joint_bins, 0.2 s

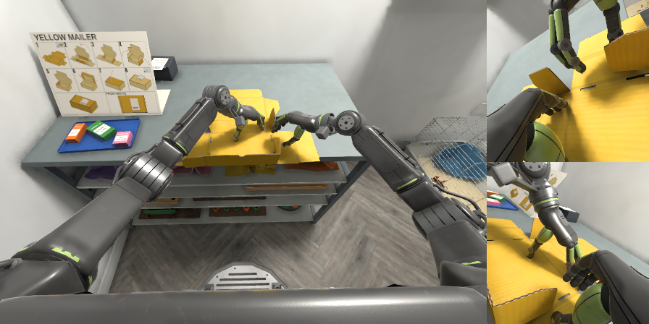R joints 39 41 -39 89 85 -46 -16, 556 -141 54, 7 46 -89, 76 55 34, 46, tips 15 17 124, 21 77 126, 4 77 125, -12 78 122, -28 80 110. L joints 58 1 -42 51 54 -64 -32, 616 -37 14, 3 -3 -100, -50 87 -4, 96, tips 16 14 122, 21 -104 125, 4 -106 125, -13 -107 122, -28 -103 103. Torso joints 376. Base. Head -1 54. Camera 93 -2 536, 59 -1 -81, -2 -100 0

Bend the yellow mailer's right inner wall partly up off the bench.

90 143 156 145 165 149 93 120 128 128 128 128 128 128 128 128 128 128 128 128 128 128 128 128 128 128 128 128 128 128 238 128 128 128 128 128 128 128 128 128 128 128 128 128 128 128 128 128 128 128 128 128
